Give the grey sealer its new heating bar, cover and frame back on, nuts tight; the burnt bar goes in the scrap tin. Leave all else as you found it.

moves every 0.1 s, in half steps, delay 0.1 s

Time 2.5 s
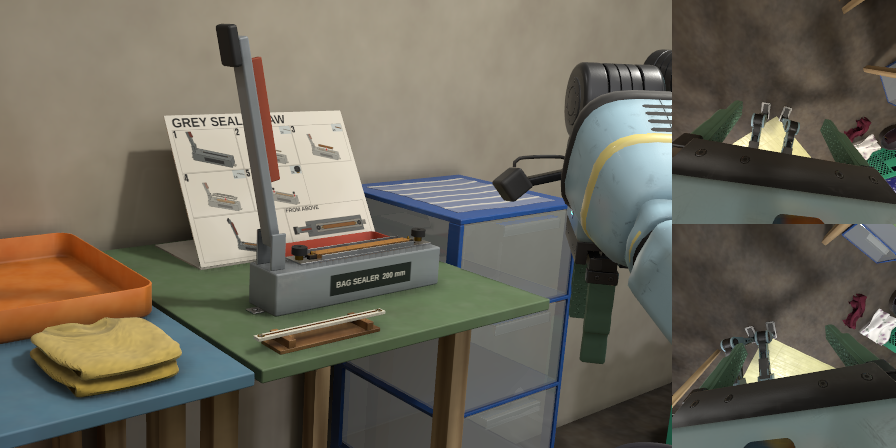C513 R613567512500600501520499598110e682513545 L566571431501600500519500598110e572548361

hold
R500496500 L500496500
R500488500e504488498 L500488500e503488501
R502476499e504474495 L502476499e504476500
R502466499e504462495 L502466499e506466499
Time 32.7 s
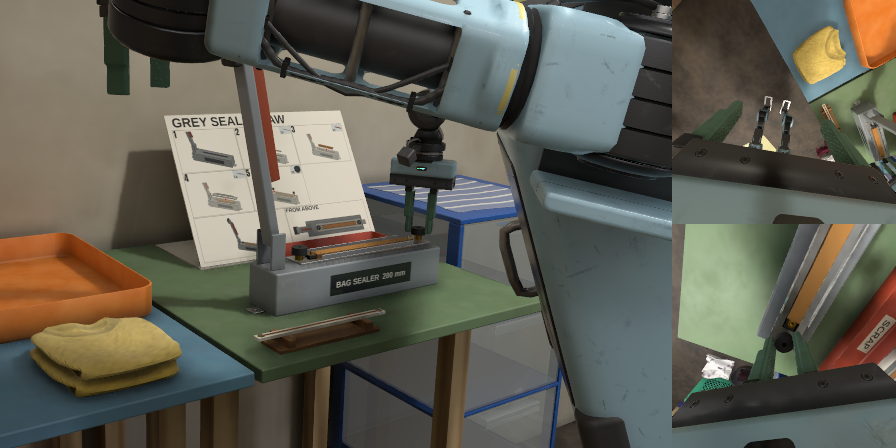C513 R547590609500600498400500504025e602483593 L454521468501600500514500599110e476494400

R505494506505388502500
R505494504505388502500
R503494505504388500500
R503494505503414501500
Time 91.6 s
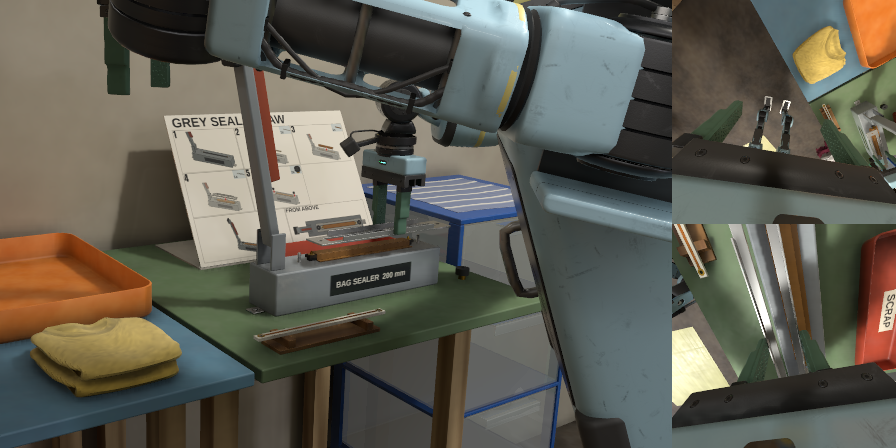C513 R538585589500600499440501580044e614541587 L454521468501600500514500599110e476494400

R596500478e594490438
R593510480e588492430
R583524482
R556548487
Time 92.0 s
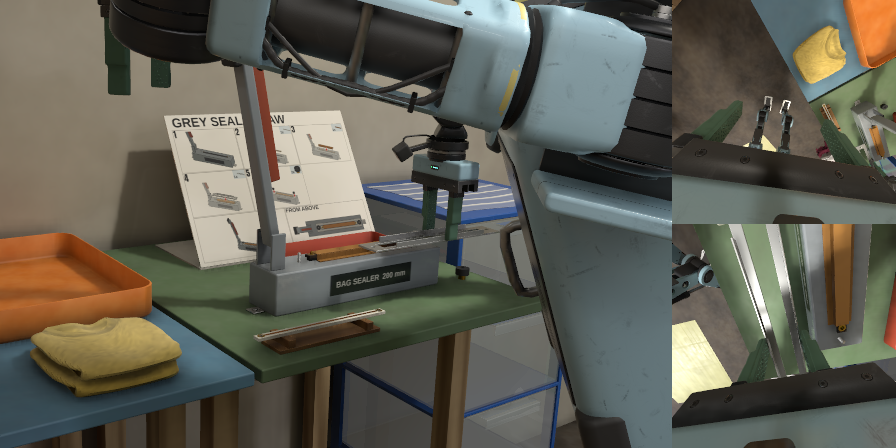C513 R558587585500600499440501580044e633541572 L454520468501600500514500599110e476494400

R530570494
R511578499e506530472
R503576501e498534479
R500564500
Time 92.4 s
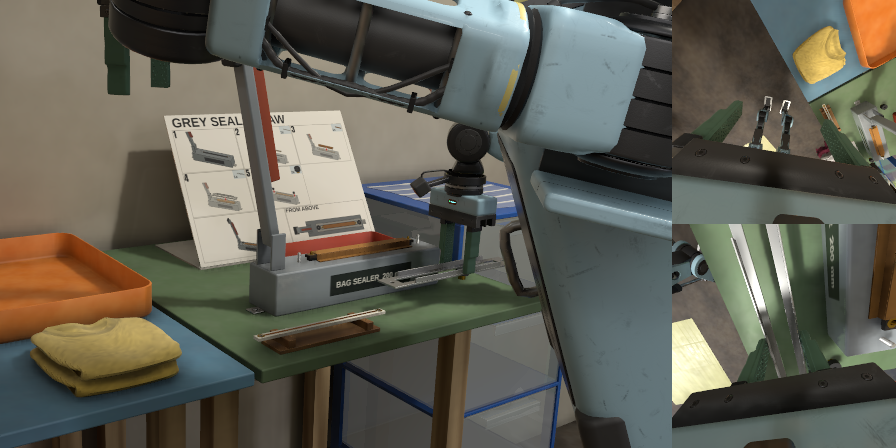C513 R562604584501600499440501580044e636546565 L454521468501600500514500599110e476495400

R500546500
R500530500
R497518499502500499513
R499508498
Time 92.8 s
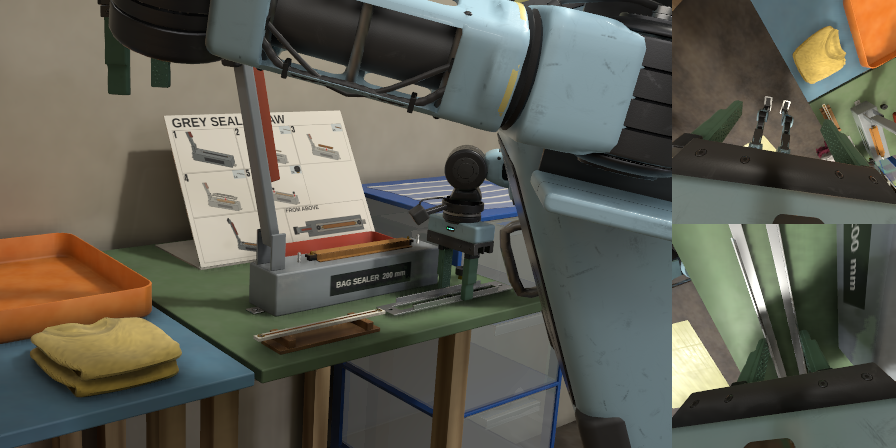C513 R562612584501600500440501580046e635548565 L454521468501600500514500599110e476494400

R500502500
hold
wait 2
R500484500
R500466500
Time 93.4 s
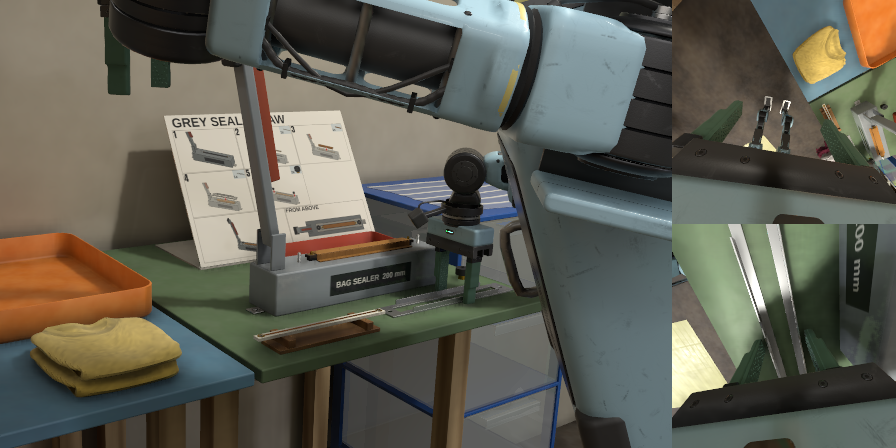C513 R562612584501600500440501580057e635548565 L454521468501600500514500599110e476494400

R502446499
R500432500
R497418499
R490414503498500501478
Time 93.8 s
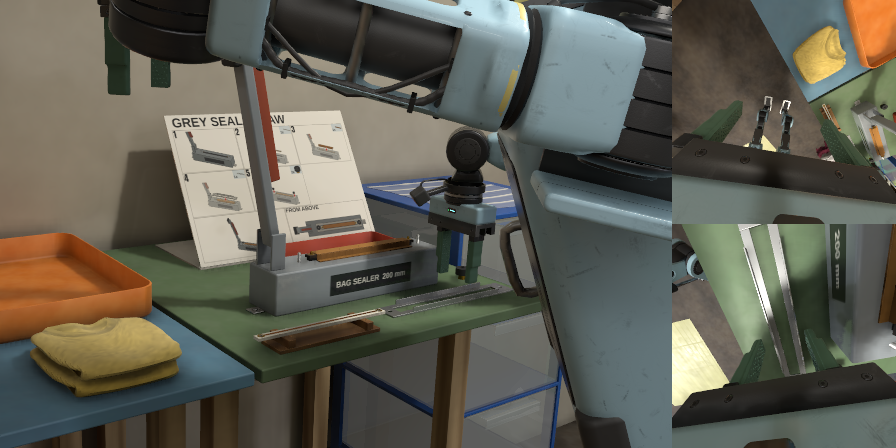C513 R562599584501600500440500580057e636544567 L454521468501600500514500599110e476494400

R464428514
R438452527e442478575
R417476535e426460589
R411494536e420464581
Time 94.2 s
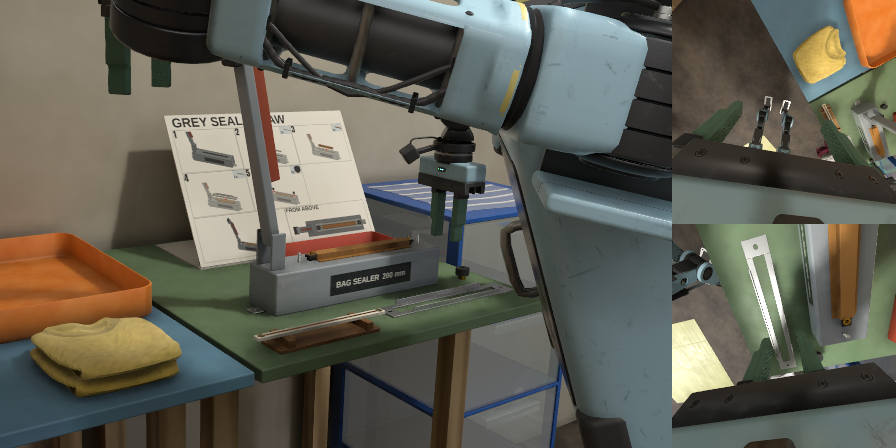C513 R552585588500600500440501580035e625538580 L454520468501600500514500599110e476494400

R414500535e424472566
R424498532e430474551
R445498524e448478535
R465500515
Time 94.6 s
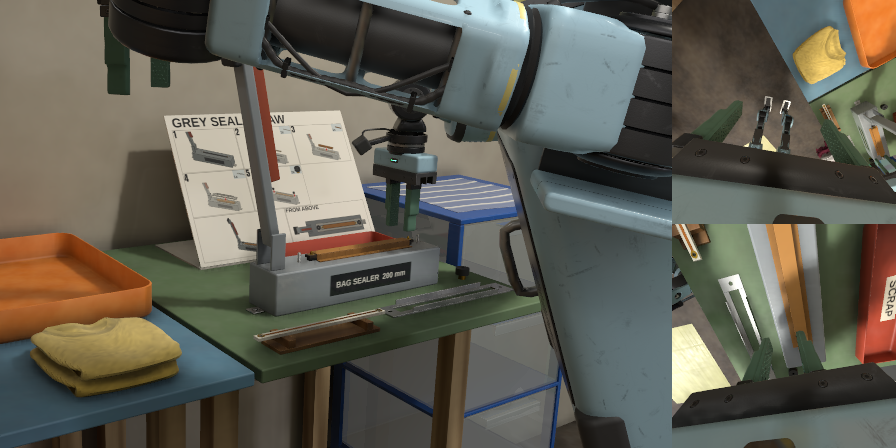C513 R534584596501600500440501580035e609532592 L454520468501600500514500599110e476494400

R481500507
hold
hold
hold
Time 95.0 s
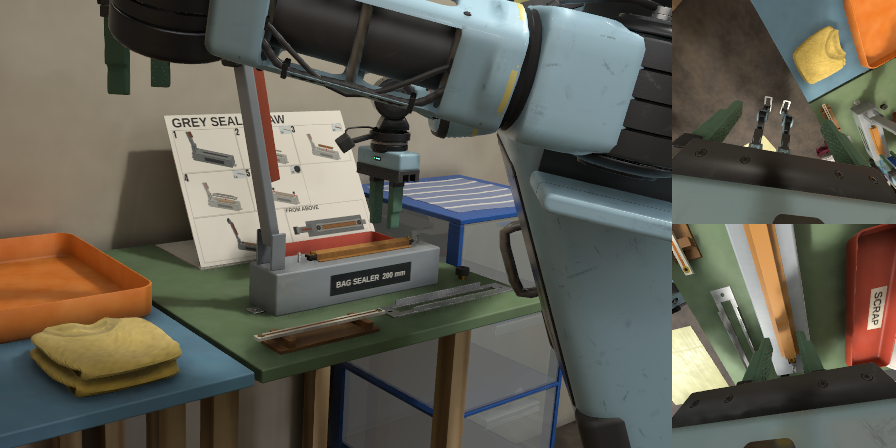C513 R531585597501600500440501580035e607532593 L454521468501600500514500599110e476494400

R492512493
R482524487
R479530486
R483530488
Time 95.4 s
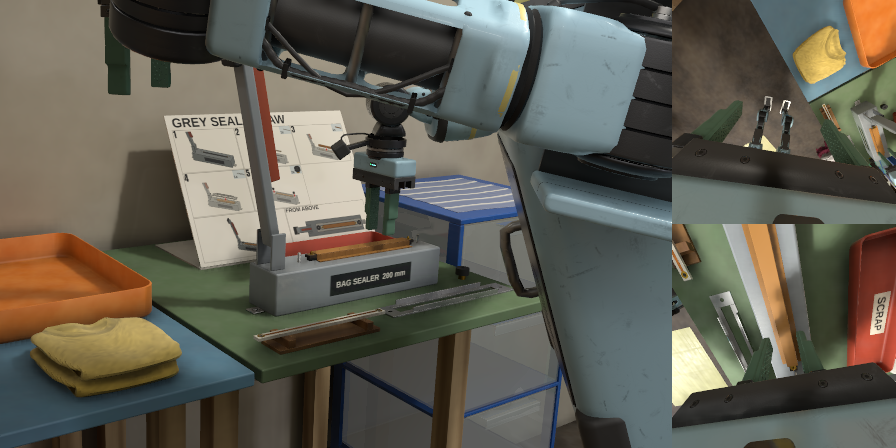C513 R528589595501600500440501580035e604530595 L454521468501600500514500599110e476494400

R490528494
R496522497
R499514498
hold
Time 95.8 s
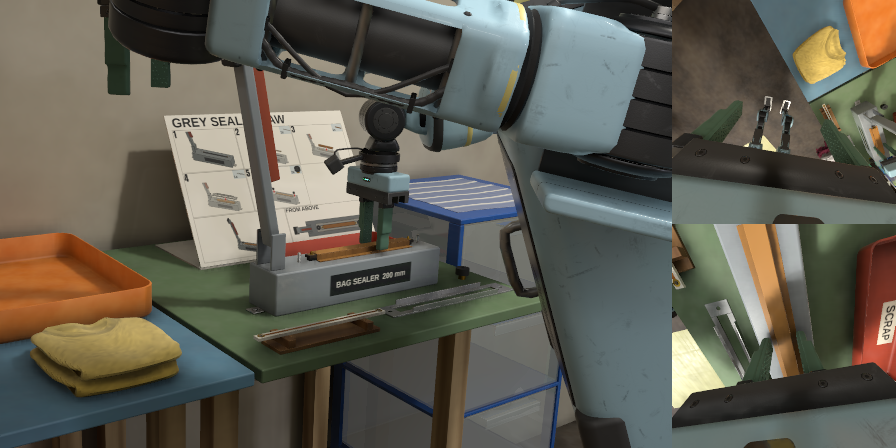C513 R526594594501600500440500580035e603529596 L454521468501600500514500599110e476494400

hold
R500500500501500502477
hold
hold
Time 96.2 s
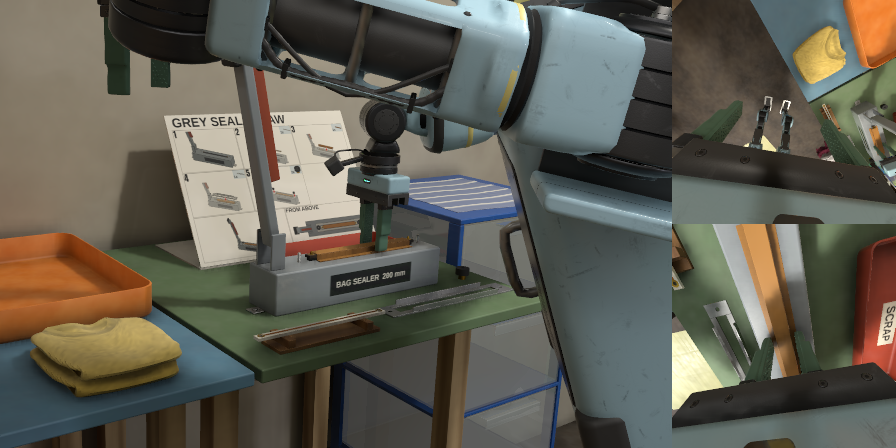C513 R526594594500600500440500580019e603530596 L454521468501600500514500599110e476494400

hold
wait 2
R500484500500498500504
R501470502
R500470504500500500500
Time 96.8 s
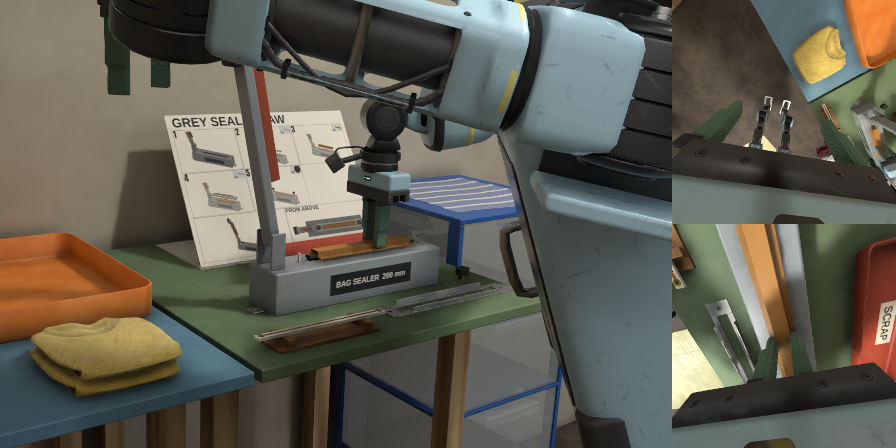C513 R526591594500600500439500580019e603530595 L454521468501600500514500599110e476494400

R494480514
R469492540
R448504565
R451528567
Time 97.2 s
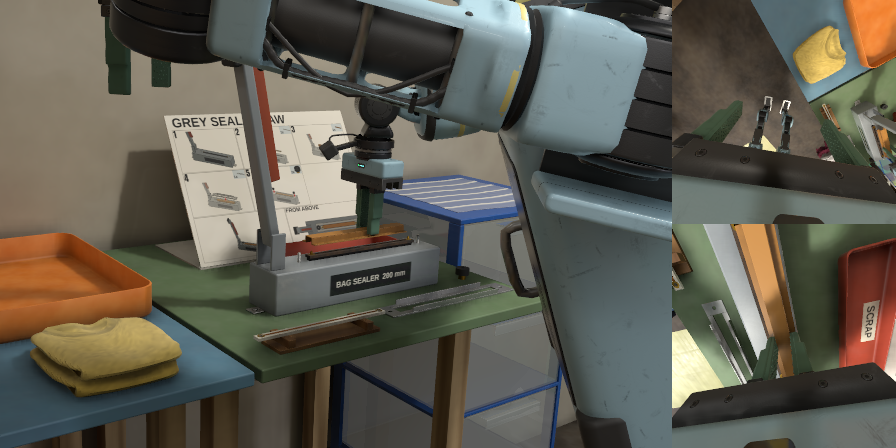C513 R520588602500600500440500580019e597526598 L454521468501600500514500599110e476494400

R469552558
R486568543501502502500
R499576530
R507570519
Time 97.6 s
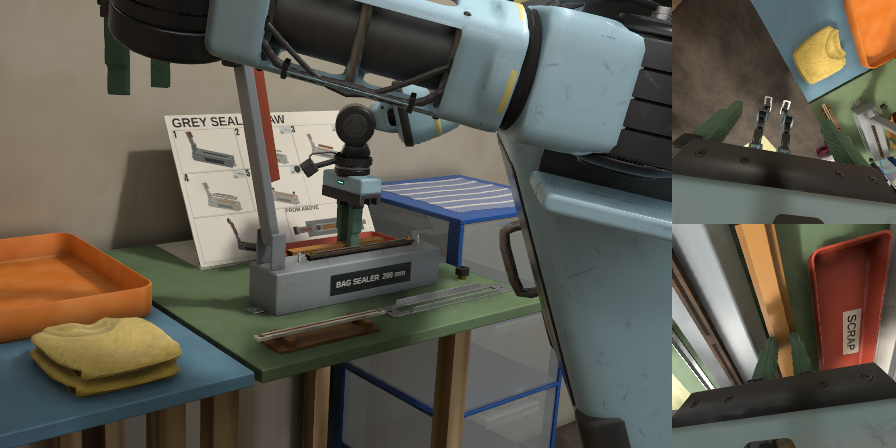C513 R516602612500600500440500580019e587519601 L454521468501600500514500599110e476494400

R508556512
R505536506
R504522503500500500513
R502510499
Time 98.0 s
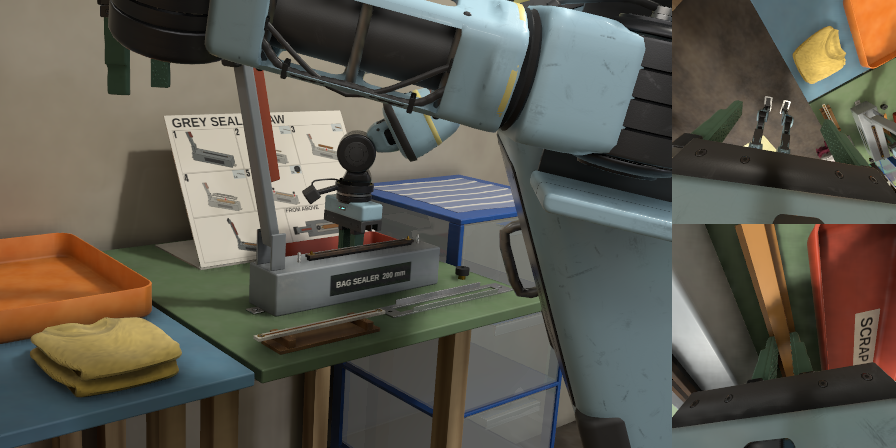C513 R518611614500600500440500580021e583516602 L454521468501600500514500599110e476494400

hold
hold
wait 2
R500486500
R500468500e525514496
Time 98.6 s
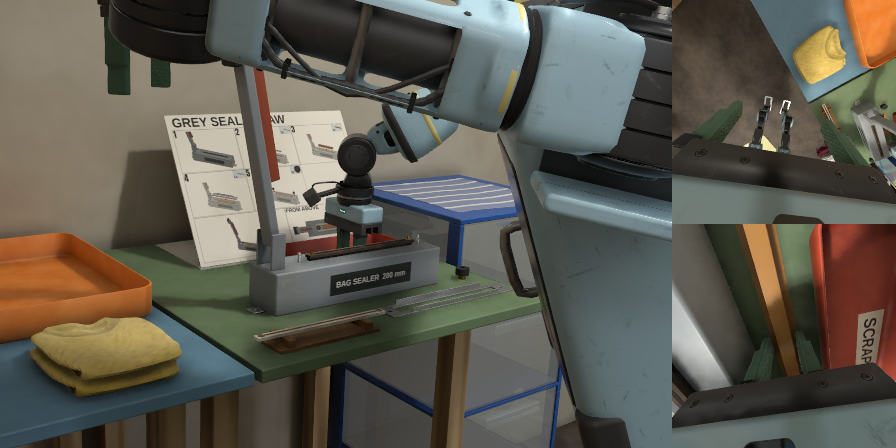C513 R518611614500600500440500580032e584517602 L454521468501600500514500599110e476494400

R500450500e533520494
R500434500e538522492
R504420498e536526491
R505414493500500500497e533522490
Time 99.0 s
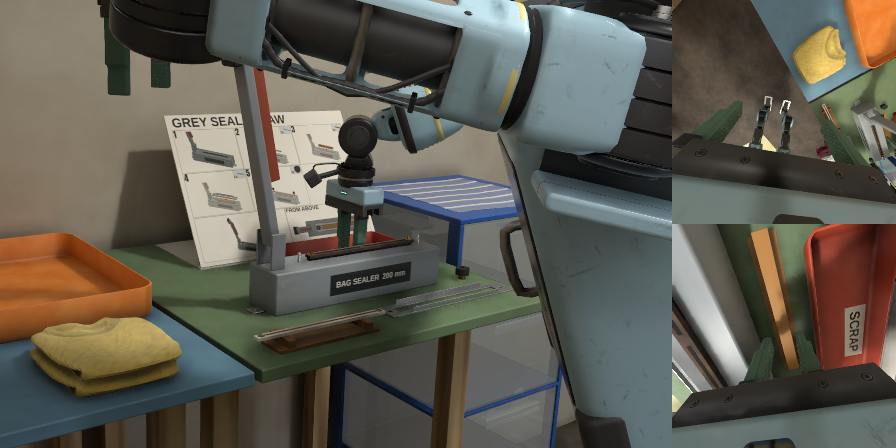C513 R518599614500600500440500580032e591522600 L454521468501600500514500599110e476494400

R524428472e542528485
R540450451
R550476439
R548494440499498498500
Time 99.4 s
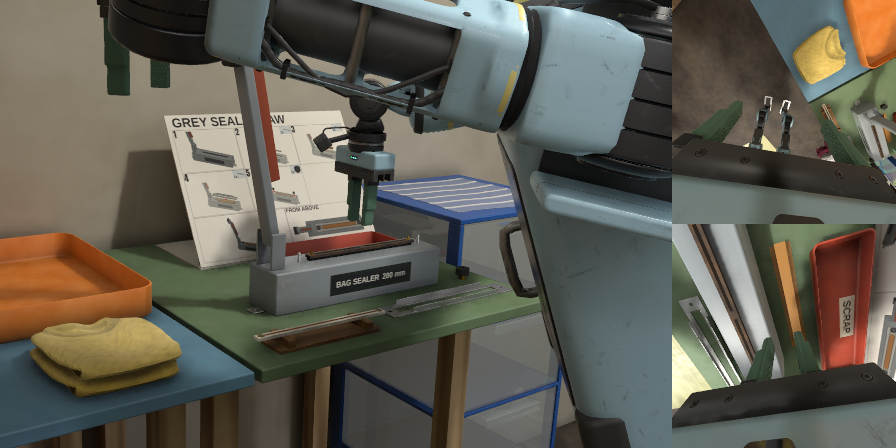C513 R524585606499600500440499580029e602529596 L454521468501600500514500599110e476495400

R536502452499498498500
R522502469
R512502483
hold
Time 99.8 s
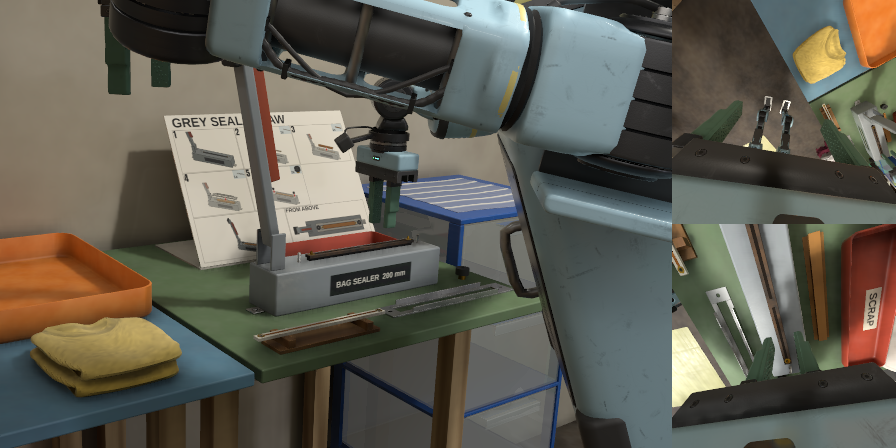C513 R531585597500600500440499580029e608533593 L454521468501600500514500599110e476494400

hold
hold
R490510494
R482522487
R479528486
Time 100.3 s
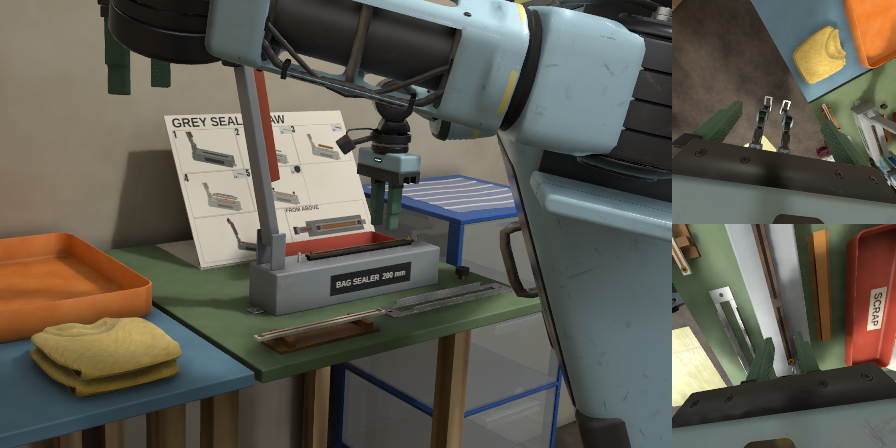C513 R530587596500600500440500580029e606532594 L454521468501600500514500599110e476494400

R482528487
R489526492
R496522497
R500512500
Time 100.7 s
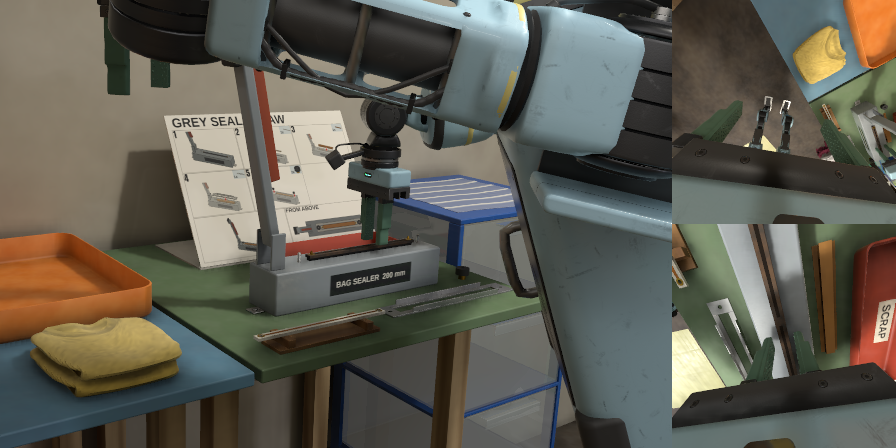C513 R527593594500600500440500580029e603531595 L454521468501600500514500599110e476494400

hold
hold
R500500500500500500480
hold
hold
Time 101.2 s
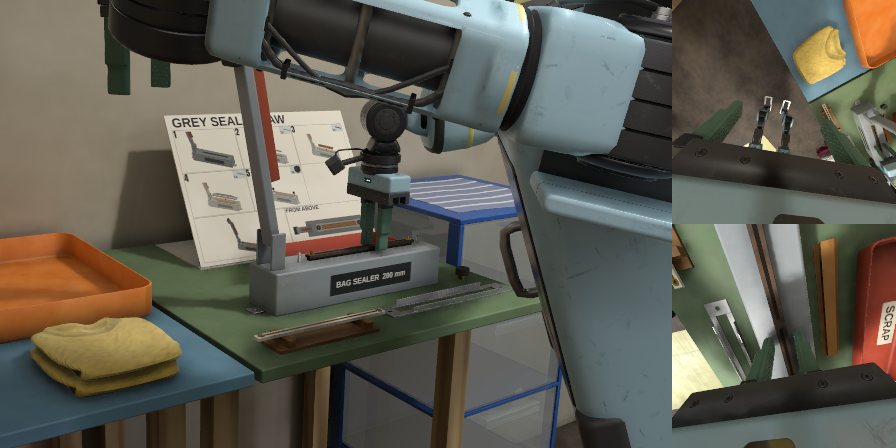C513 R527593594500600500440500580022e603531595 L454521468501600500514500599110e476494400

hold
hold
hold
R501500497500500500495
R501500497500500500504
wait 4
R502484499
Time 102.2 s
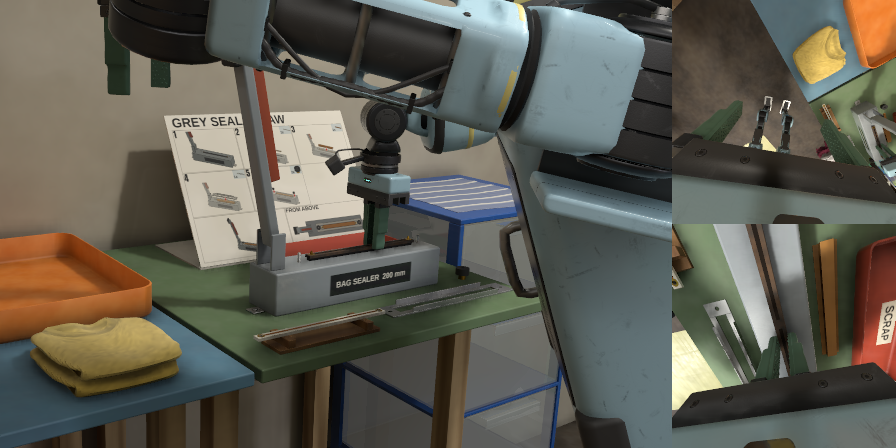C513 R527593594500600501440499580013e603531595 L454521468501600500514500599110e476494400

R501470502
R497460517
R497462538
R493474566
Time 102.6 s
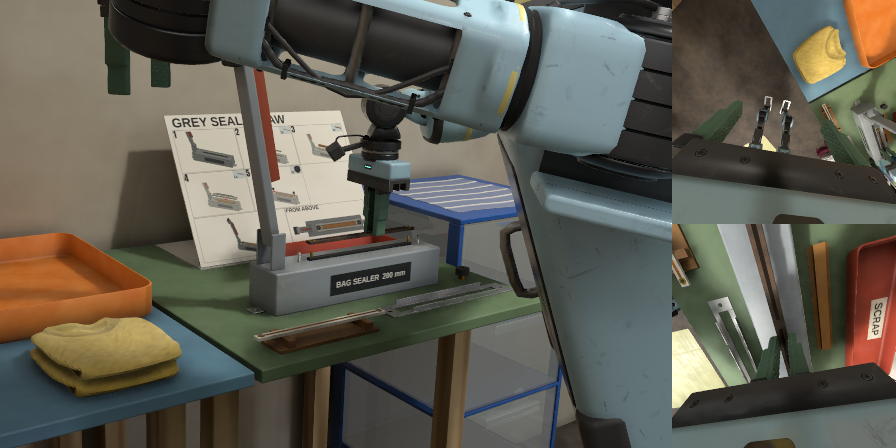C513 R526586598500600500440500580013e603531595 L454521468501600500514500599110e476494400

R490490590
R491496601e478474514
R491498601e471472515
R488500600
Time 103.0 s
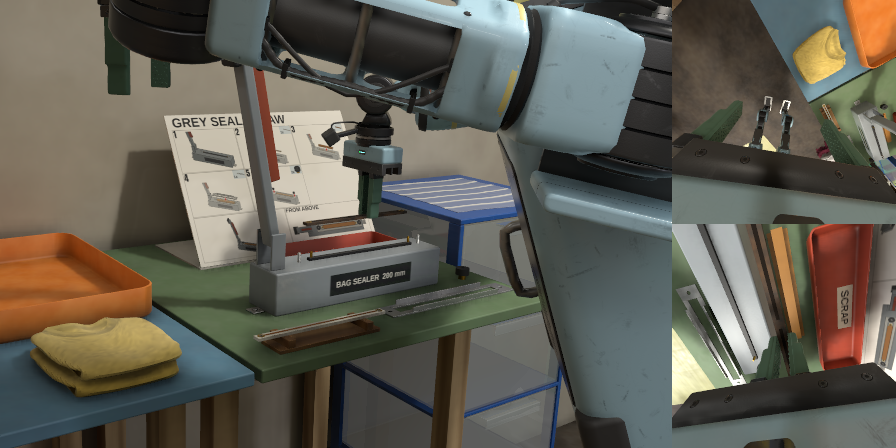C513 R524584618500600499440501580013e598526598 L454520468501600500514500599110e476494400

R488502600503500501500
R490508599503498501500
R490516595
R493540571
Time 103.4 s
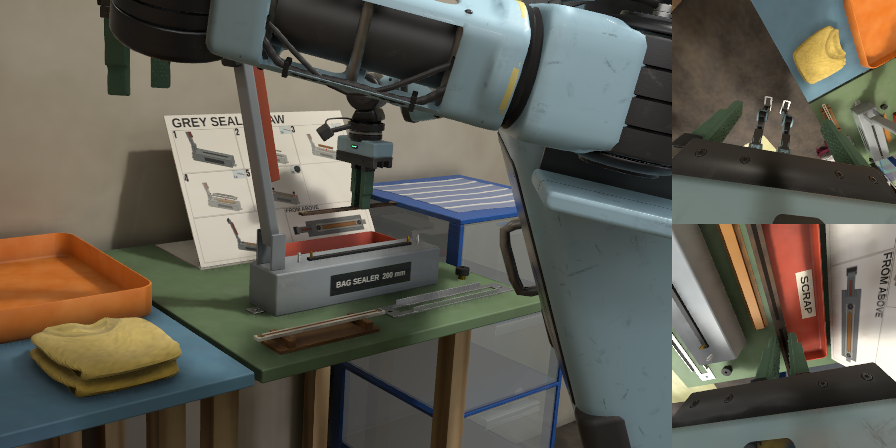C513 R522586640500600499439501579013e587518601 L454521468501600500514500599110e476494400

R494560546
R497558521
R499542507
R502524499
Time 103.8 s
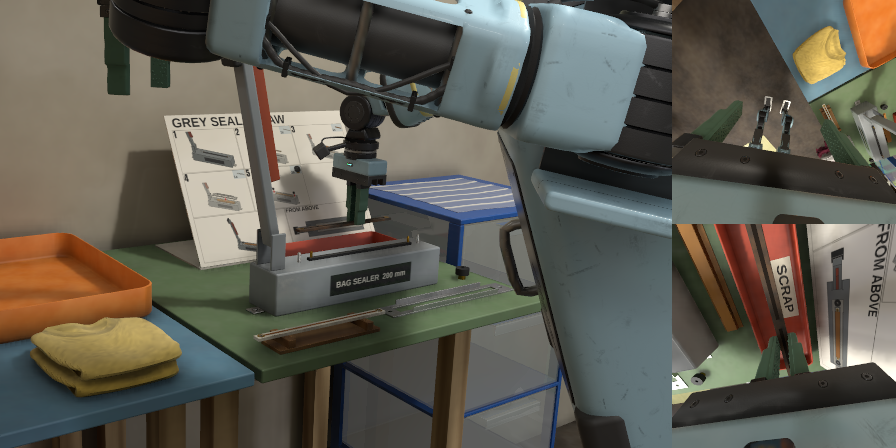C513 R521597646500600500439500579013e577511602 L454521468501600500514500599110e476494400

hold
hold
R500500500
R497502499
R488506490500502500500e493502499
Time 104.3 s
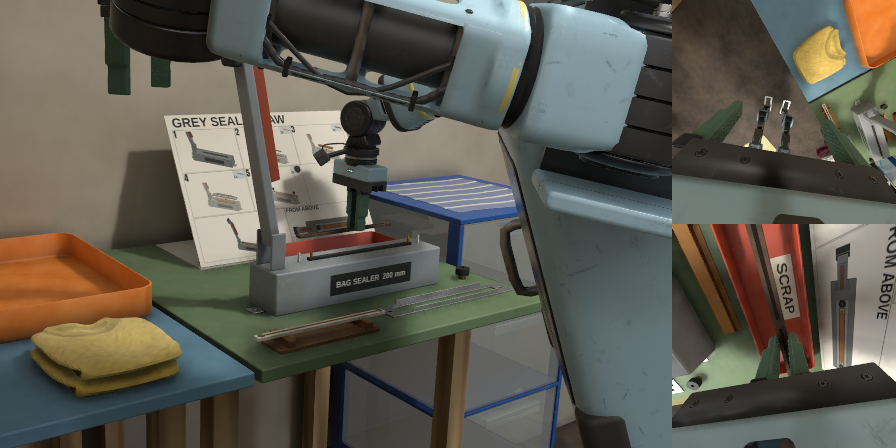C513 R521598646500600500439500579013e576511602 L454521468501600500514500599110e476494400

R477514480
R472526476
R473536478
R486544487
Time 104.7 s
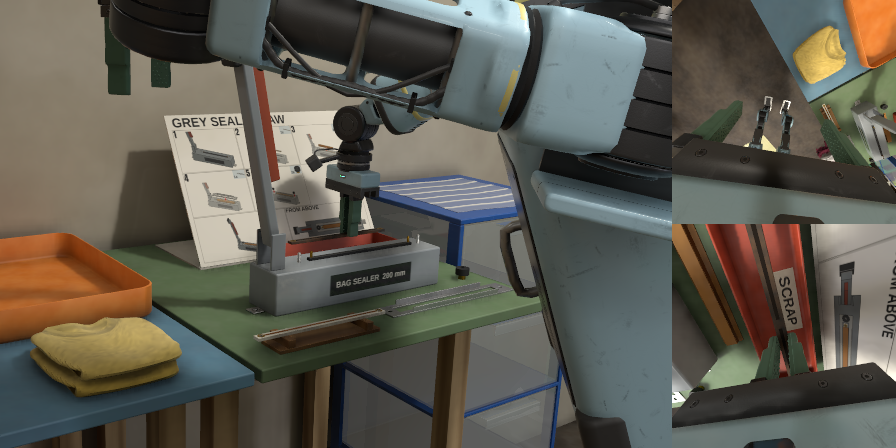C513 R517603642500600500440500580013e570510602 L454520468501600500514500599110e476494400

R495542496
R500532500
R500520500500500500513
R500508500
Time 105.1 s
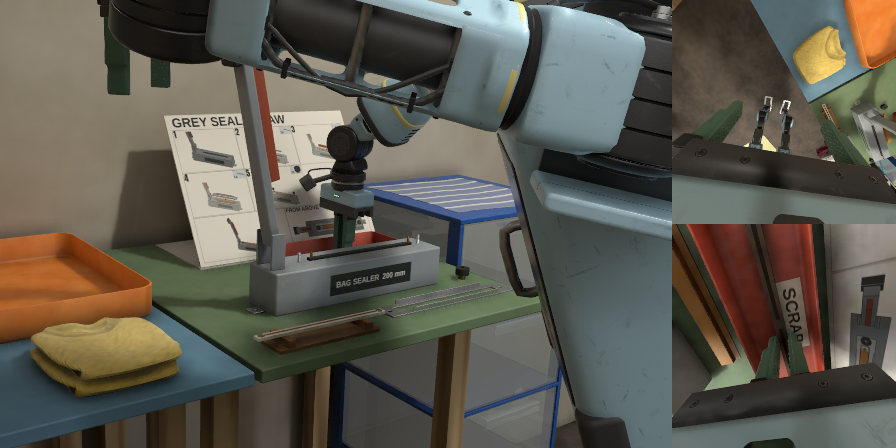C513 R516611641500600500439500580014e564510602 L454521468501600500514500599110e476494400

hold
hold
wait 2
R501486502
R501468502
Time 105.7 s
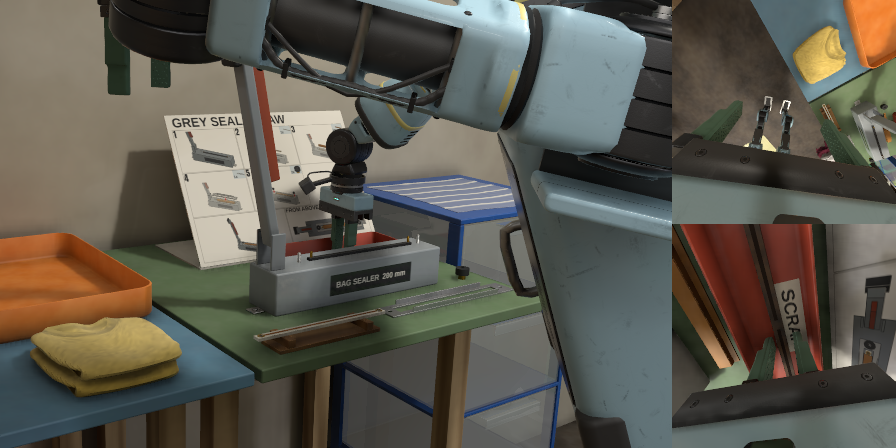C513 R516611641500600500439500580026e565510602 L454521468501600500514500599110e476494400

R500458500
R502454499
R500440500
R500428496
